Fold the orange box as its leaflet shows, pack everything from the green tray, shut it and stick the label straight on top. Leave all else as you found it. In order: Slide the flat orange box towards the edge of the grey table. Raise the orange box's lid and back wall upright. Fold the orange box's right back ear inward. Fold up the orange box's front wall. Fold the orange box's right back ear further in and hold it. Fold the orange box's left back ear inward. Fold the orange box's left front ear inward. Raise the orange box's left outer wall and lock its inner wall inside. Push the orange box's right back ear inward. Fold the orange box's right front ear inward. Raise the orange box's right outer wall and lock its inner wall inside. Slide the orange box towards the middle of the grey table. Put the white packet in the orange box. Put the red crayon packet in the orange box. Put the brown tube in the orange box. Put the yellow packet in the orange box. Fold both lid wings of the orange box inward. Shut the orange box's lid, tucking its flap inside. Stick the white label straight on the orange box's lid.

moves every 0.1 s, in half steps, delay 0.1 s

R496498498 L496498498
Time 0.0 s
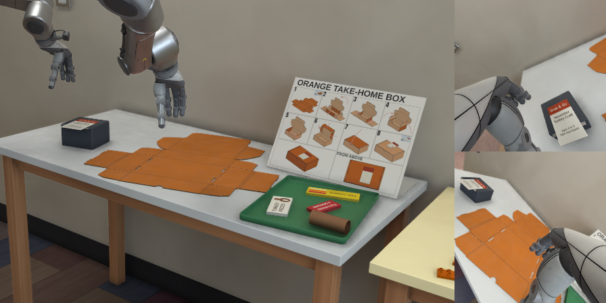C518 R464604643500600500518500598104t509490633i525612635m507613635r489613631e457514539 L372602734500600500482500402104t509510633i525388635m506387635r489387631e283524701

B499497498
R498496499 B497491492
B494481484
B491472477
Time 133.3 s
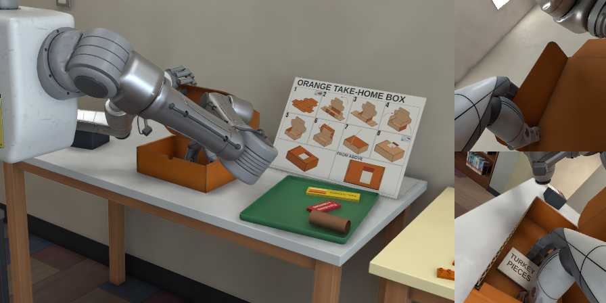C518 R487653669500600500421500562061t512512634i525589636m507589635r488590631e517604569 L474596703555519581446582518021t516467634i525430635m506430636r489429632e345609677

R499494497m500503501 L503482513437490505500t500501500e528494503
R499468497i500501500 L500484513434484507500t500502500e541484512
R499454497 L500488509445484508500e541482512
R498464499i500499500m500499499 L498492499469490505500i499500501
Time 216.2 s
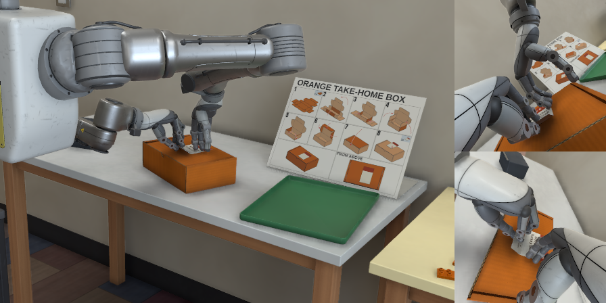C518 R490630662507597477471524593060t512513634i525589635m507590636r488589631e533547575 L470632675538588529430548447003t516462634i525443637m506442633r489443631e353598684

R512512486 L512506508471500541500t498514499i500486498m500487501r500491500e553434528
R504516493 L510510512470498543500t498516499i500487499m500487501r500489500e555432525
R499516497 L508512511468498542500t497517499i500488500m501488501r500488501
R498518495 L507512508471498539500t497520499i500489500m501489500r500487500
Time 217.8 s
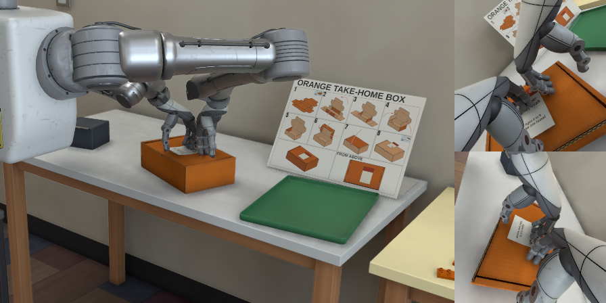C518 R492632660507598479471522593058t512513634i525587636m506588635r488589631e534549572 L470633675496600498420495440062t513486634i525408635m507409635r489412631e367580690

Rm500505502 Li501494500m500500501
Ri501506500m500505501 Lm500501501
L496514500i501495500m500502501
Ri501507500m500505501 L487506496496500503500i500496500
L477498488496502503500i500498500m499503501
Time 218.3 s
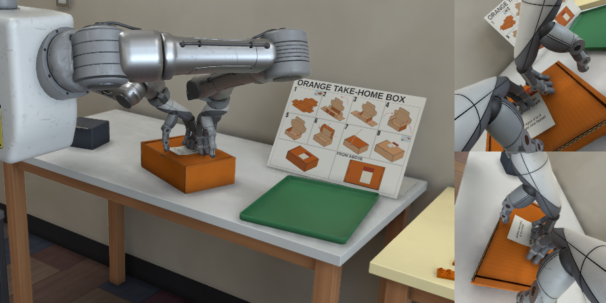C518 R492632660507598479471522593058t512513634i525587635m506588635r488589631e534550572 L470633675496600498420495440063t513486634i525406635m507408636r489412631e367581690

Rm500506502 L472502484i500503500m499504501
Ri500508501 L473510482499502502500i500507500
Rm500507502 L473516482501502498500m500502499
Ri500509500 L472520479504500493500i500504500e472520497
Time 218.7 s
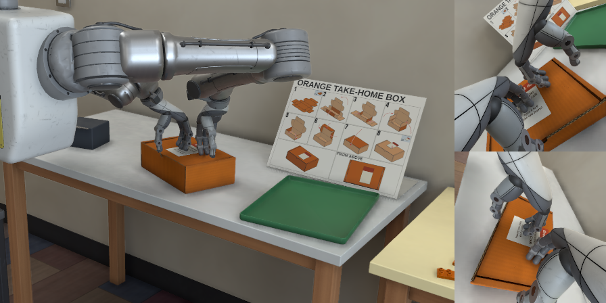C518 R492632660507598479471522593058t512513634i525587636m507588635r488589631e534549572 L465633672496600498419495442060t513486634i525410635m506411636r489412631e364581691

L468522480507500490500
R500516496 L468520480511500487500m501502500
R500506496 L473510482510500485500i499504500
R501494494i500509500 L481496488510500485500i499505500
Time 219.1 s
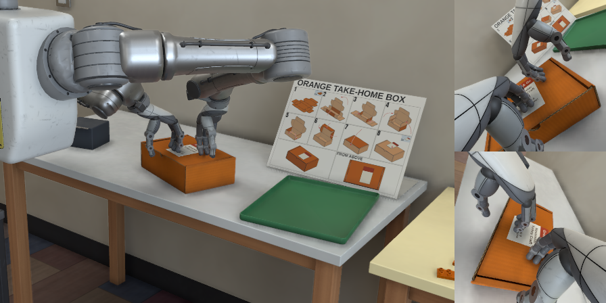C518 R492632660507597479471522593059t512513634i525588635m506589635r488589631e534549572 L460635668506600505419508442059t513486634i525410635m507412635r489412631e357586690

R505476489 L483480503513500482500
R511460479i500502500 L479466516516500477500i501500500m500499500
R517452461i500495500m500498499 L466462537517500475500i500499500e430496501
R520456445i500493500m500495499 L457466559516500477500e414484502
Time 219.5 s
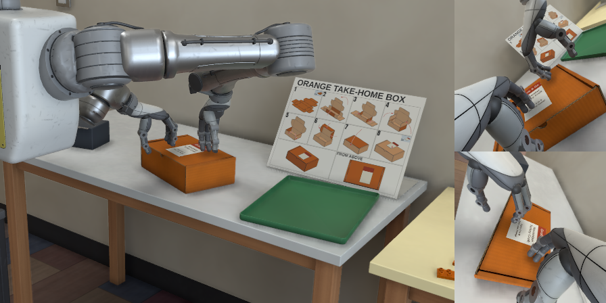C518 R494625656507597477471524593065t512513634i525594635m507594636r488589631e535544568 L456630672522596516422527444057t513486634i525413635m507413635r489412631e345589689

R528462436 L450472582513500482500i500499500e403474501
R531468428i500497500 L447478597510500485500e401468498
R532472427 L445480602510500485500e402466494
R532472427 L445480602510500485500e410470489
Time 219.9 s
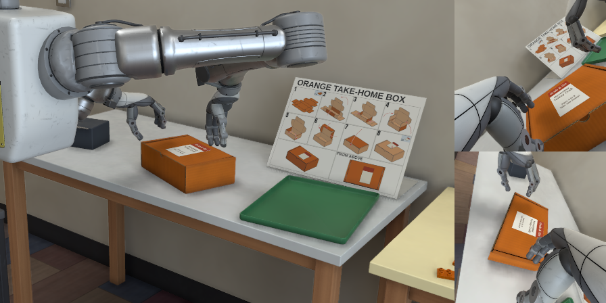C518 R500619644507597477471524593060t512513634i525589635m507589636r488589631e538539557 L447625688532592523425539446058t513486634i525413635m507412635r489412631e330585689

R532470427 L446478600512500486500e419474484
R530472430 L449480593509498487500e433480482
R519482453 L466490559506500492500
L485498522
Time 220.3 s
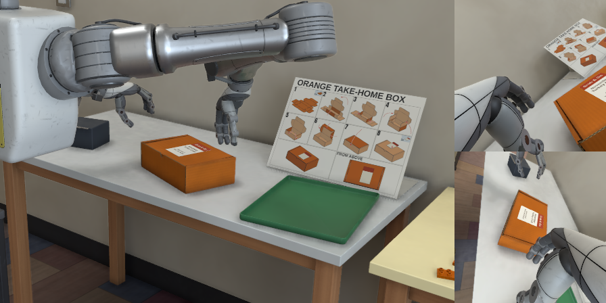C518 R507613629507597477471524593060t512513634i525589635m507589636r488589631e540532538 L436620709540587529430550450058t513486634i525413635m507412635r489412631e310578685

L499500502
L500500500500498500500
hold
hold
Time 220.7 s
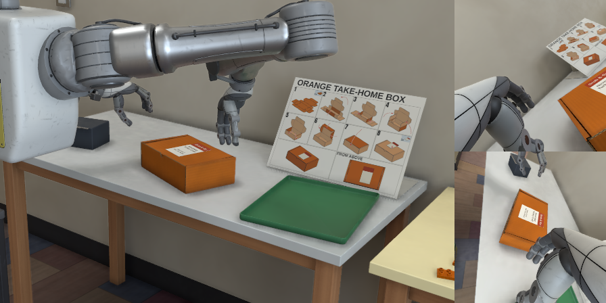C518 R507613629507597476471525592060t512513634i525589635m507589636r488589631e540532538 L436621710540587530430550449058t513486634i525413635m507412635r489412631e310578685

hold
hold
R500500500
hold
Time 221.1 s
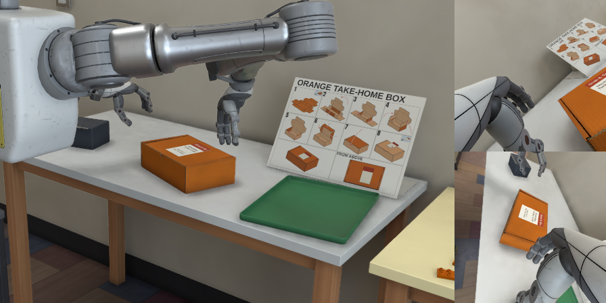C518 R507613629507597476471525592060t512513634i525589635m507589636r488589631e540532538 L436621710540587530430550449058t513486634i525413635m507412635r489412631e310578685

L499498497
hold
hold
hold
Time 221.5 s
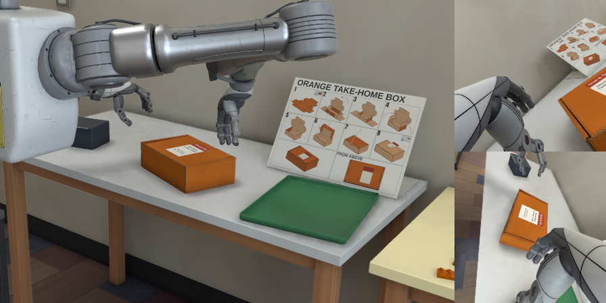C518 R507613629507597476471525592060t512513634i525589635m507589636r488589631e540532538 L436621709540587530430550449058t513486634i525413635m507412635r489412631e310578685

hold
hold
hold
hold
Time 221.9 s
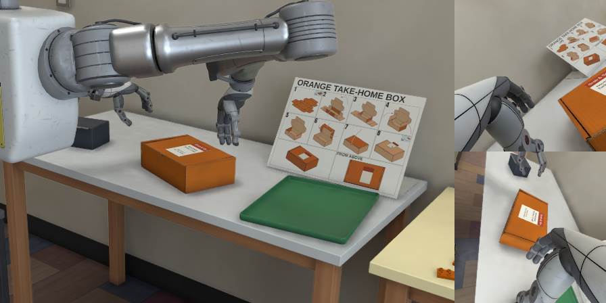C518 R507613629507597476471525592060t512513634i525589635m507589636r488589631e540532538 L436621709540587530430550449058t513486634i525413635m507412635r489412631e310578685

done
